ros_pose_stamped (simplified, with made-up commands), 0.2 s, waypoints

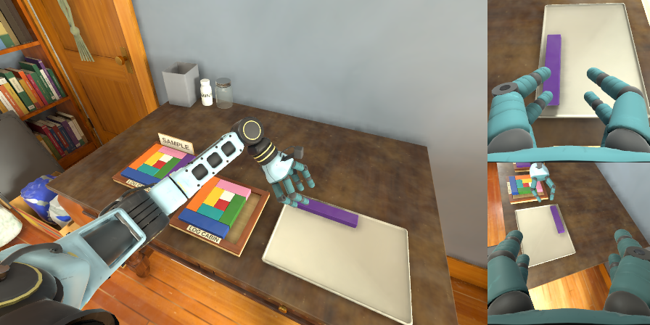R 535 -284 344, 32 73 -61, 94 -30 14, 112, tips 19 -66 131, 19 66 131, -19 66 131, -19 -66 131. L 562 76 101, 3 -73 -68, -100 -1 -3, 44, tips 19 30 131, 19 -30 131, -19 -31 131, -19 30 131. Base. Camera 129 36 582, 66 32 -67, 44 -90 0
right_pose: {position: {x: 0.5351, y: -0.2840, z: 0.3439}, orientation: {x: -0.705, y: -0.553, z: -0.392, w: 0.209}}
right_gripper: {position: 0.1117}
right_thumb: {thumb_x: 0.0186, thumb_y: -0.0659, thumb_z: 0.1312}
right_index: {index_x: 0.0186, index_y: 0.0657, index_z: 0.1312}
right_middle: {middle_x: -0.0186, middle_y: 0.0657, middle_z: 0.1312}
right_ring: {ring_x: -0.0186, ring_y: -0.0657, ring_z: 0.1312}
left_pose: {position: {x: 0.5619, y: 0.0757, z: 0.1010}, orientation: {x: 0.648, y: -0.649, z: 0.293, w: 0.270}}
left_gripper: {position: 0.0444}
left_thumb: {thumb_x: 0.0186, thumb_y: 0.0302, thumb_z: 0.1311}
left_index: {index_x: 0.0186, index_y: -0.0303, index_z: 0.1314}
left_middle: {middle_x: -0.0186, middle_y: -0.0307, middle_z: 0.1314}
left_ring: {ring_x: -0.0186, ring_y: 0.0301, ring_z: 0.1311}
base: {forward: 0.0000, left: 0.0000, turn_left: 0.000}

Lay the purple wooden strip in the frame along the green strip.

right_pose: {position: {x: 0.5352, y: -0.2843, z: 0.3439}, orientation: {x: -0.705, y: -0.553, z: -0.392, w: 0.209}}
left_pose: {position: {x: 0.5980, y: 0.0240, z: 0.0891}, orientation: {x: 0.653, y: -0.646, z: 0.285, w: 0.274}}
left_gripper: {position: 0.0439}
left_thumb: {thumb_x: 0.0186, thumb_y: 0.0301, thumb_z: 0.1311}
left_index: {index_x: 0.0186, index_y: -0.0300, index_z: 0.1314}
left_middle: {middle_x: -0.0186, middle_y: -0.0311, middle_z: 0.1307}
left_ring: {ring_x: -0.0186, ring_y: 0.0304, ring_z: 0.1314}
